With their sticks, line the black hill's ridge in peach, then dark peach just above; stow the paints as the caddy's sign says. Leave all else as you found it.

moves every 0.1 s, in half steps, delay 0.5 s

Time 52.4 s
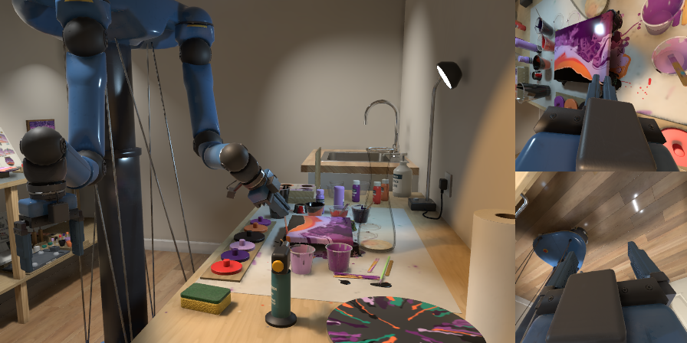C509 R396576447500600500441500419094e384539523 L520574534560572534475558422009e459530590

L501500498
L501500498497498501500
L501500496
L501500496
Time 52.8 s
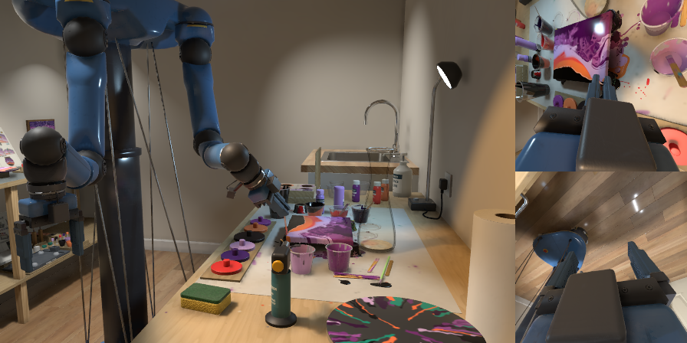C509 R396576447500600500441500419094e384539523 L519574533559573535476557421009e459530589

L499500496498498499500
L499500496
L499500496497498501500
hold
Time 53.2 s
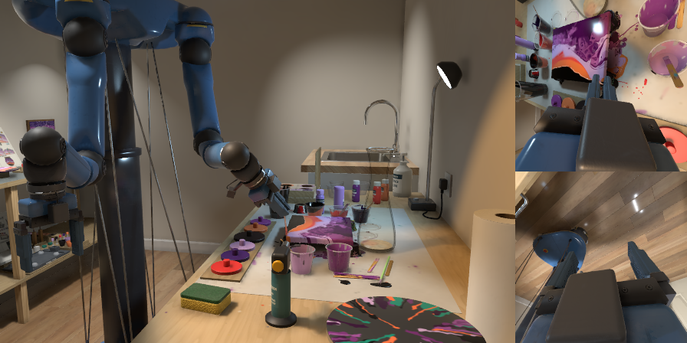C509 R396576447500600500441500419094e384539523 L520573532559574533476555420009e459529589

L501500498
L499500496497500501500
hold
L499500496497498501500
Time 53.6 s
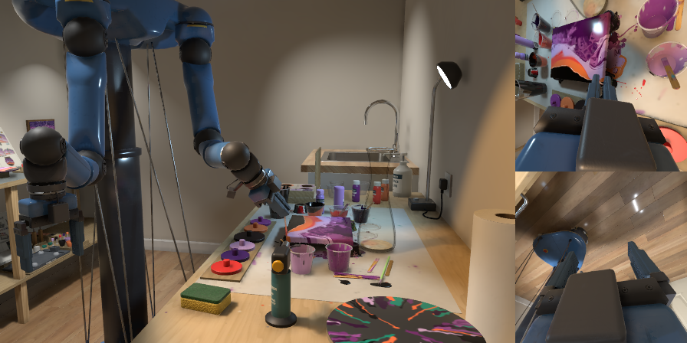C509 R396576447500600500441500419094e384539523 L520573532558574534477555420009e460529588

L499500496
L499498496496500501500
hold
L499500497
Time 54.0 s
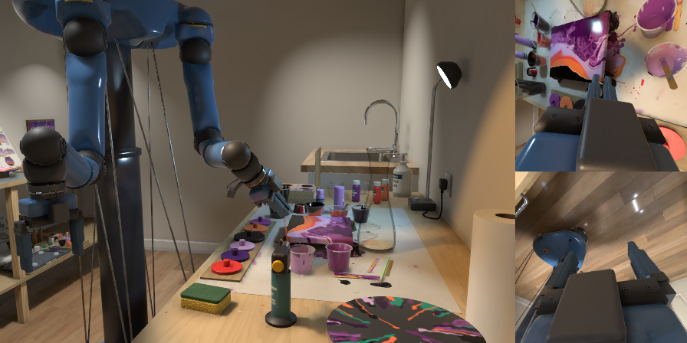C509 R396576447500600500441500419094e384539523 L519573531558574534477554419009e460528587

L499500496
L499498496
L499496496
L506488496
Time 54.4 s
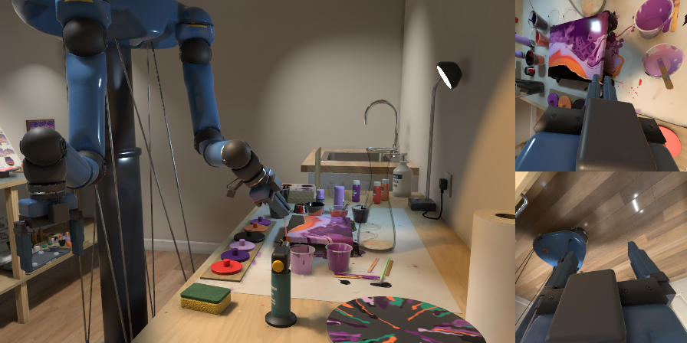C509 R396576447500600500441500419094e384539523 L519573530557575533478552418009e460528587

L511482493
L508486496
hold
hold
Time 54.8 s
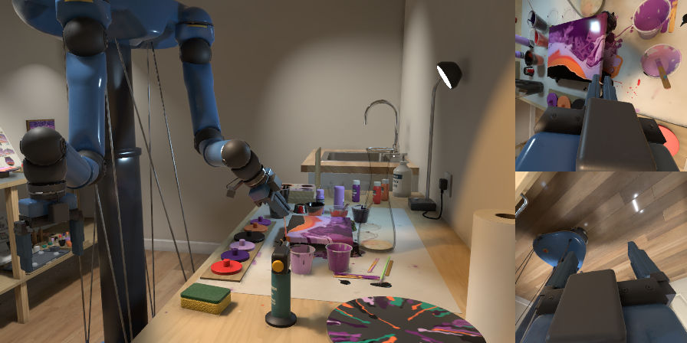C509 R396576447500600500441500419094e384539523 L519573529557575532478552418009e460528586

L500500500
L501498503
L508490520498500499500
L515484541497500501500
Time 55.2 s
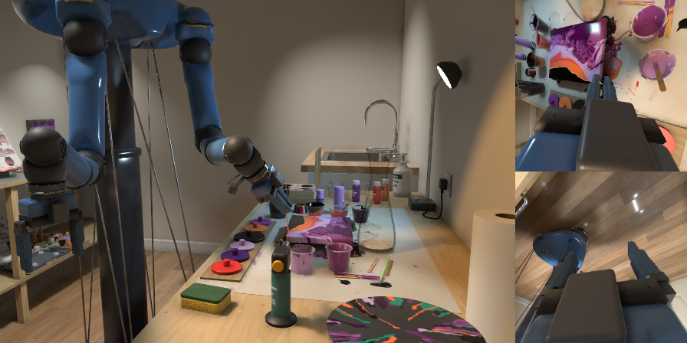C509 R396576447500600500441500419094e384539523 L521570528557575532478552418009e461527585

L524484568496500501500
L531486586496500501500
L532488594496500501500
L532490594496500501500
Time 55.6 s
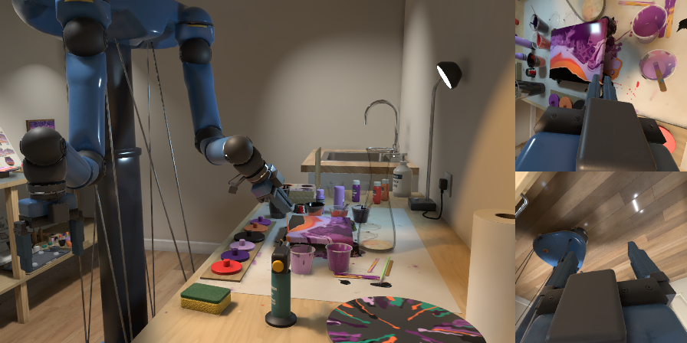C509 R396576447500600500441500419094e384539523 L521570529557575532478552418009e461527585

L534492593496500501500
L534492593496500501500
L533492593495500502500
L533494593495500502500
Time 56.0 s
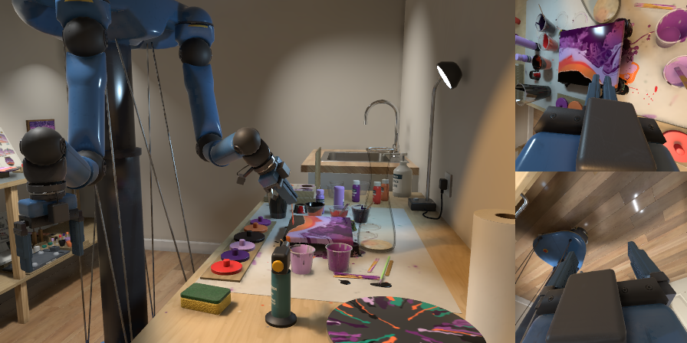C509 R396576447500600500441500419094e384539523 L527567544557577529477549416009e460533597

L534494593496500501500
L534492595496500501500
L534492593496502501500
L533494593496502501500
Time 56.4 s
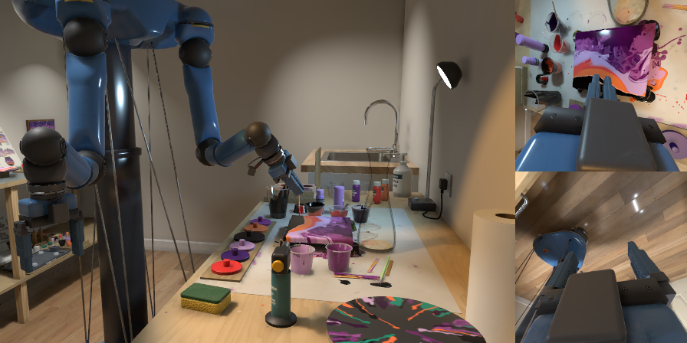C509 R396576447500600500441500419094e384539523 L535565568555579525476544414009e457540616

L532494594494500500500
L533494593494500500500
L533498593496500501500
L532504588496500501500
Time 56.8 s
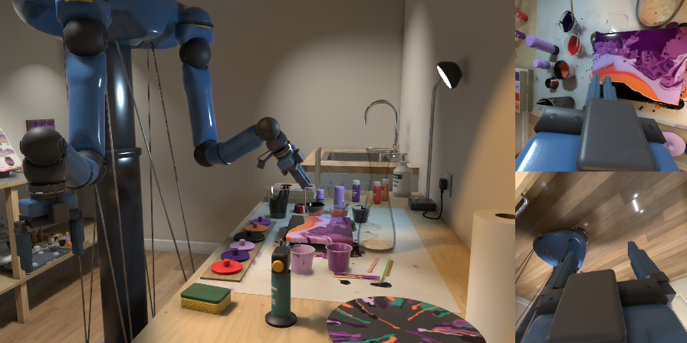C509 R396576447500600500441500419094e384539523 L541563586555581522475541412009e454541624

L526510571
L517516548500500500500
L506512524500500500500
hold
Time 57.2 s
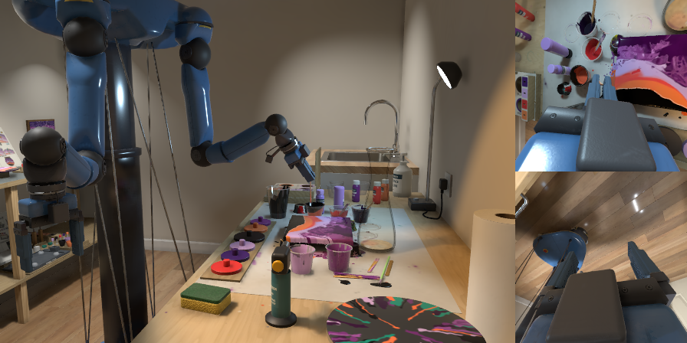C509 R396576447500600500441500419094e384539523 L549562609554582517473536410009e450542631

hold
hold
L502520507
L505540515499500502500
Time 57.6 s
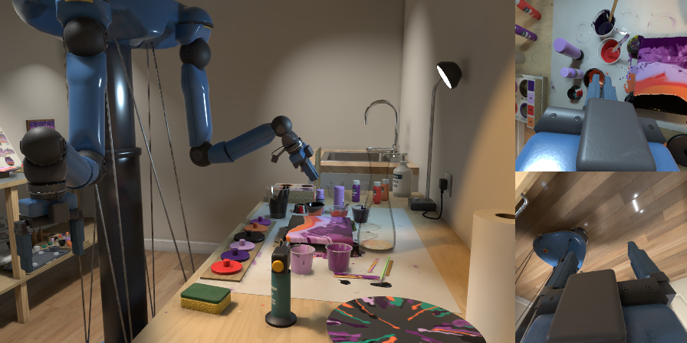C509 R396576447500600500441500419094e384539523 L553565620554583516473534410009e449542632

L506550519
L506552519
L505550517
L503542514
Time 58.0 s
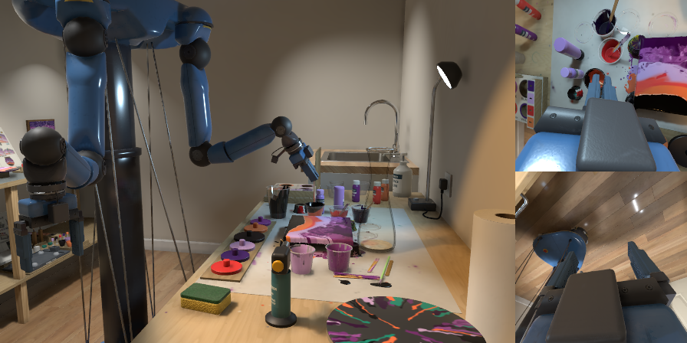C509 R396576447500600500441500419094e384539523 L553565620554582515473534410009e448542632

L501524509
hold
hold
hold
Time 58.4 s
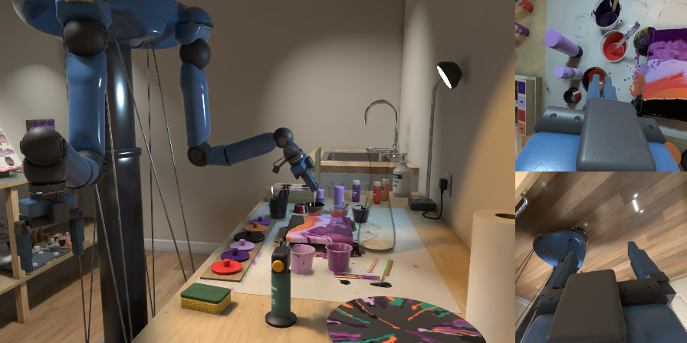C509 R396576447500600500441500419094e384539523 L555578625554583515473534410009e446542633

hold
hold
L496476492
L495452483
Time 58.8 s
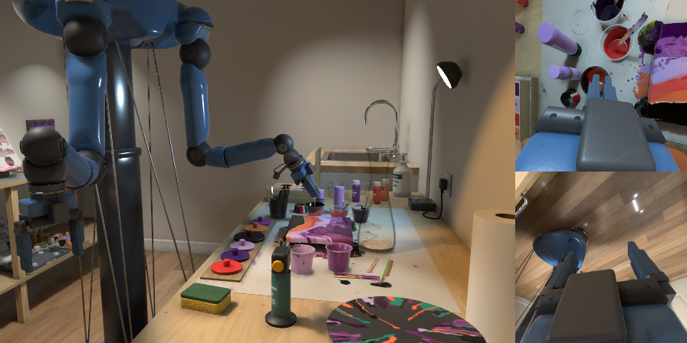C509 R396576447500600500441500419094e384539523 L555581626554583515473534410009e446542633

L494438476
L493434472
L489440460504500499500
L484456443509498499500
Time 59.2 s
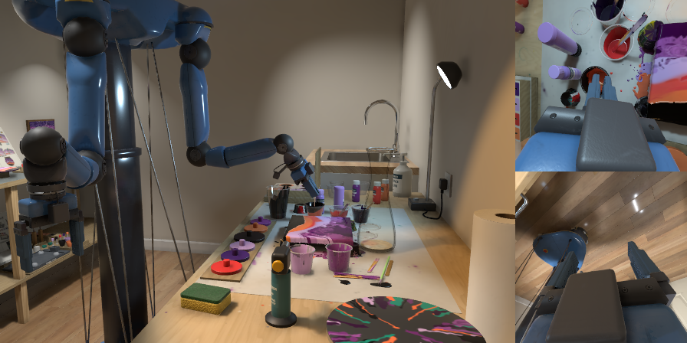C509 R396576447500600500441500419094e384539523 L555581626554583515473534410009e446542633

L479478422514498497500
L476494406518500496500
L472504401518500496500
L470508400518498496500
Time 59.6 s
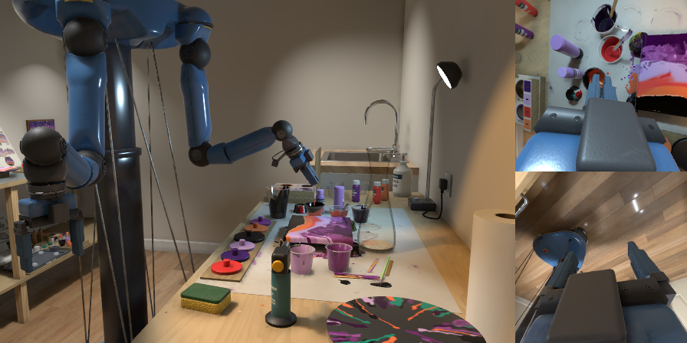C509 R396576447500600500441500419094e384539523 L553567620554583516473534410009e448542632

L472510401518498496500
L472510401518500496500
L469514402518500496500
L471518404519500494500
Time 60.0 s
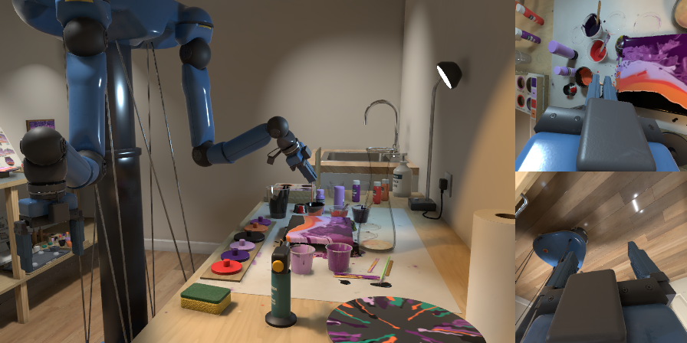C509 R396576447500600500441500419094e384539523 L548563602556579526475546415009e451542629

L476528419517502495500
L482538438511502498500
L489536466505500498500
L496528488
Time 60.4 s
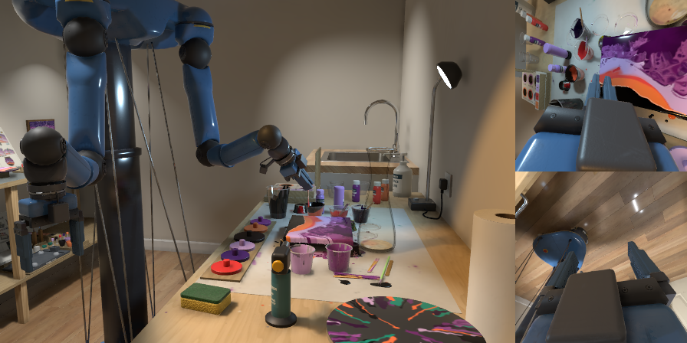C509 R396576447500600500441500419094e384539523 L542565580558572538478559422009e457540619

L498522499
L499516502
hold
L500502500
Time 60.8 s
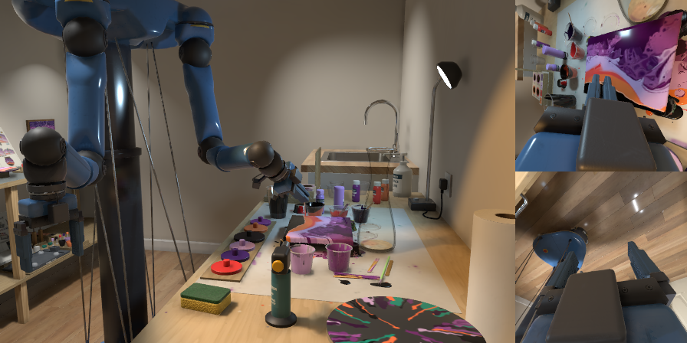C509 R396576447500600500441500419094e384539523 L537572564561565546480568430009e460537607

hold
L500502500499500502500
hold
L498502499499504502500
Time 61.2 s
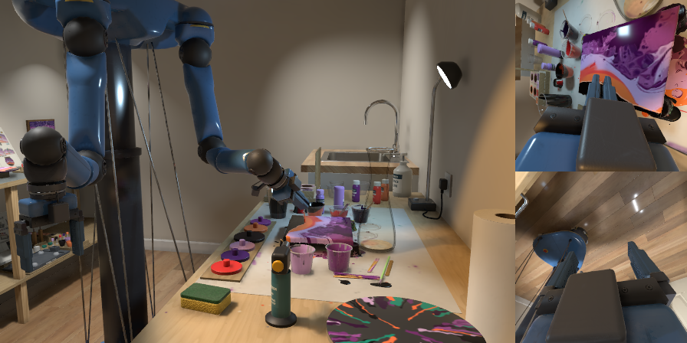C509 R396576447500600500441500419094e384539523 L537576563561565546480568429009e461537606

L495502496497508501500
L493500495497510501500
L493500495496510501500
L493500495496510501500
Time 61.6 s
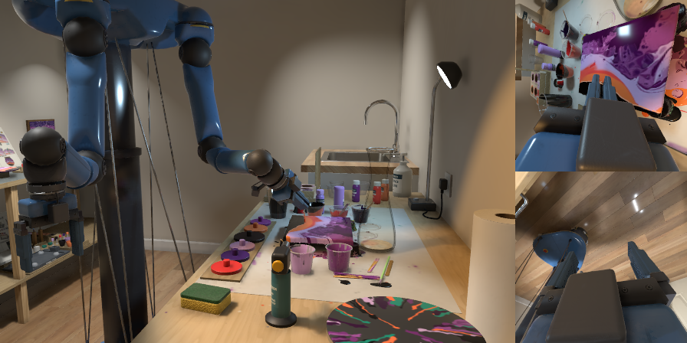C509 R396576447500600500441500419094e384539523 L537576563561565546480568430009e461536605

L493500495497510501500
L493500495497512501500
L491500495497512501500
L491500497497512501500
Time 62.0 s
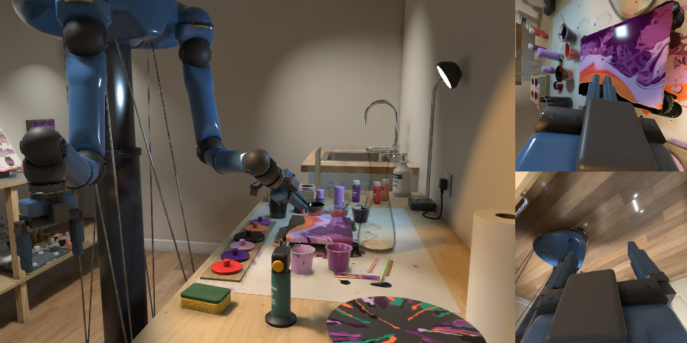C509 R396576447500600500441500419094e384539523 L536576563564565541475568431009e459538608

L491500497497514503500
L491500497497514503500
L491500497497512501500
L491500497497512501500
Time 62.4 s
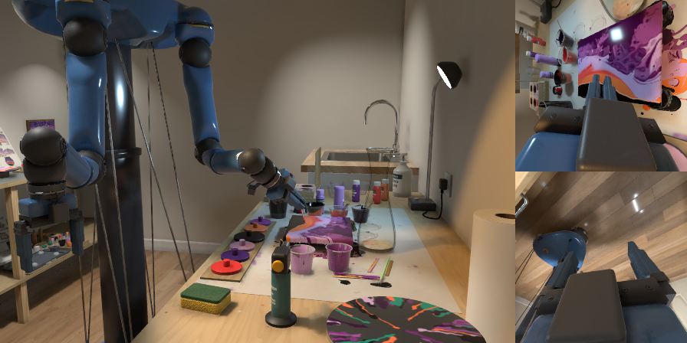C509 R396576447500600500441500419094e384539523 L534576562566565536470568433009e457538610

L492500499497512501500
L492500499497512501500
L491500497497510501500
L491500497497510503500
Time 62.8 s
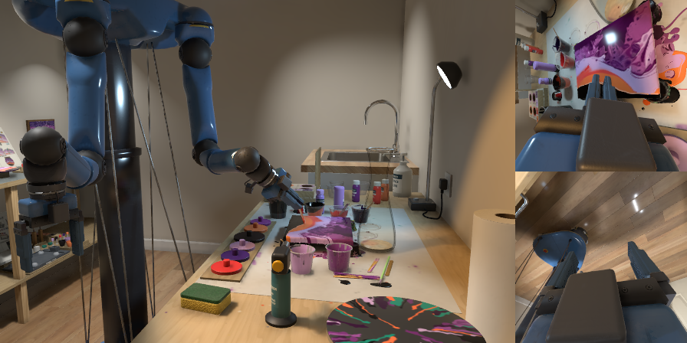C509 R396576447500600500441500419094e384539523 L532576561569566529463567435009e454540614

L492500497497510503500
L492500497497508501500
L492500497497508501500
L494500498
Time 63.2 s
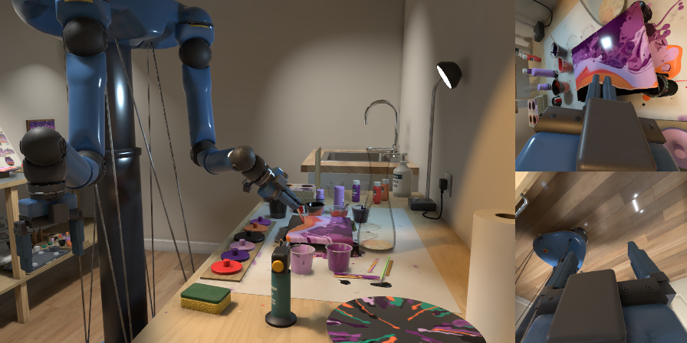C509 R396576447500600500441500419094e384539523 L530576561571567522457566438009e452541619

L497496497
L504490495
L511482493
hold
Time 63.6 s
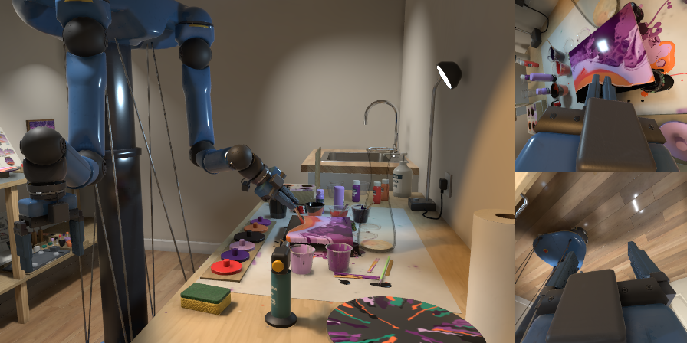C509 R396576447500600500441500419094e384539523 L529575560572567516453565440009e450541622

L503496499
hold
L500498500
hold
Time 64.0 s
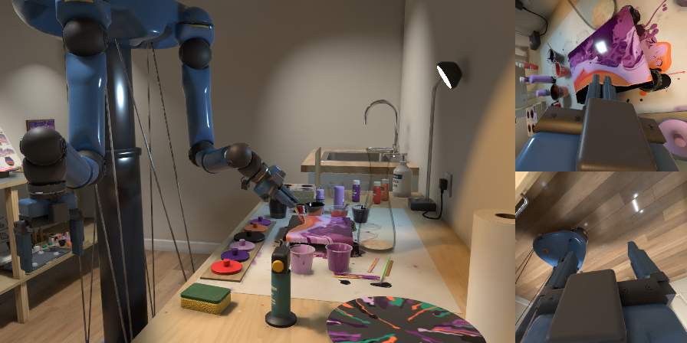C509 R396576447500600500441500419094e384539523 L529574559572568514451564441009e450542622

hold
L501488509501506504500
L505476523503512510500
L515478548507524517500
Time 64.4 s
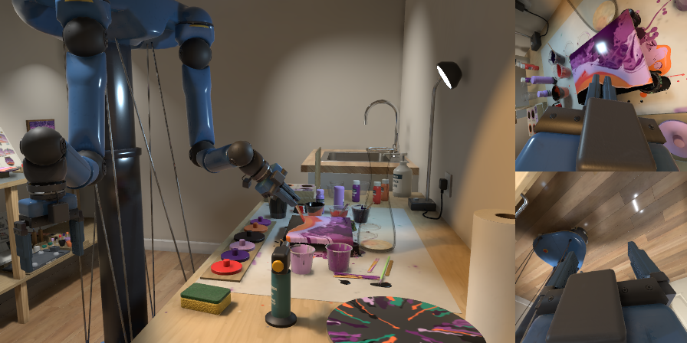C509 R396576447500600500441500419094e384539523 L530573559572568515451564441009e451541621

L522488569510536525500
L524496581513542528500
L526500582517542530500
L527504580521544529500
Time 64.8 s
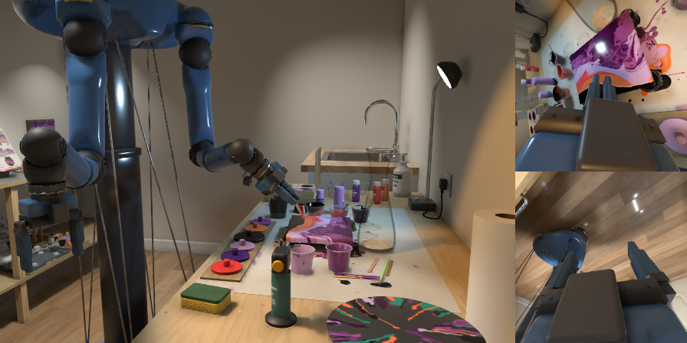C509 R396576447500600500441500419094e384539523 L530571560571569513448563443009e450541622

L527506580523544530500
L527508580526542528500
L527506580528542529500
L525502579530540530500
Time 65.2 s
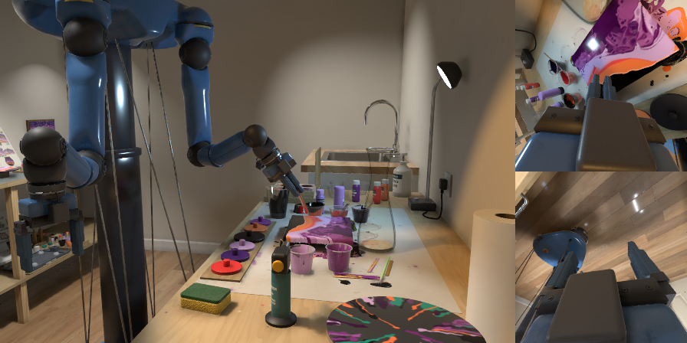C509 R396576447500600500441500419094e384539523 L534569575558581501424555465009e447542630

L525496579529538532500
L524494575531534532500
L521494567532528530500
L516504550524520521500
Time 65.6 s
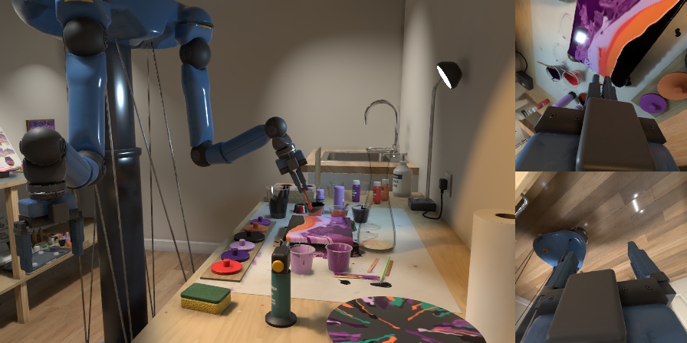C509 R396576447500600500441500419094e384539523 L540570593539592500408539501009e450542630

L511514534516512514500
L504510518
L502502505502502501500
L500500500
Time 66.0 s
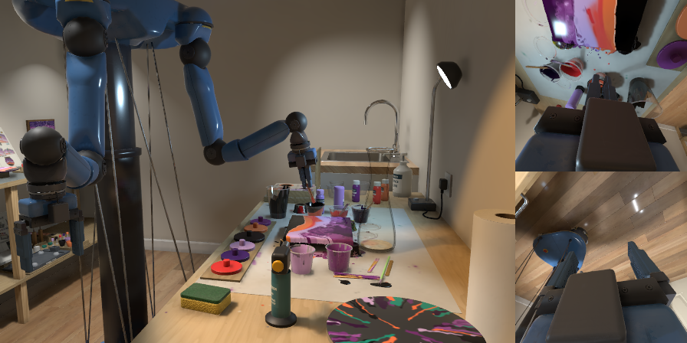C509 R396576447500600500441500419094e384539523 L545570610517598513406512532009e463540627

hold
L500502500
L503514503
L504528506
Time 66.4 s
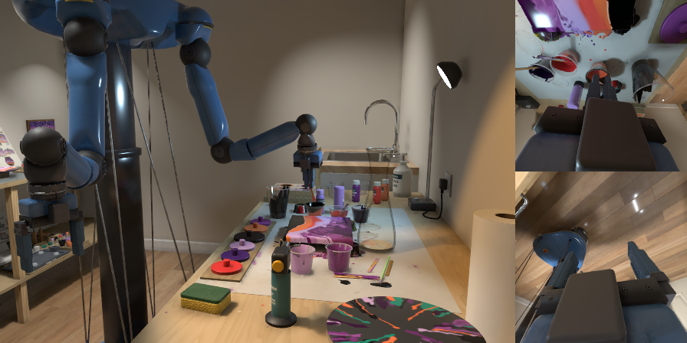C509 R396576447500600500441500419094e384539523 L547572616509597522408500540009e469539625

L505536508
L505538510
L505538510
L505536510
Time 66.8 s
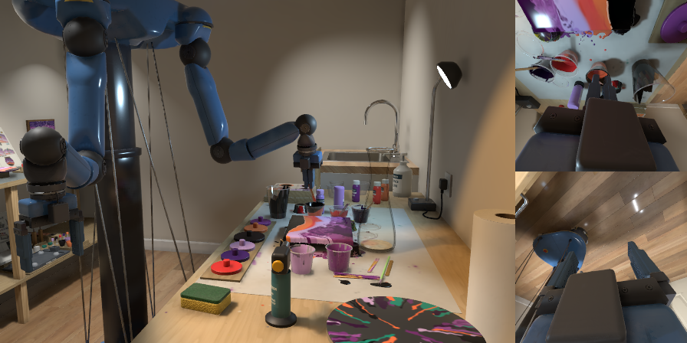C509 R396576447500600500441500419094e384539523 L547572616510597522409500541009e469539626

L503534510
L503530510500500500517
L502518507
hold
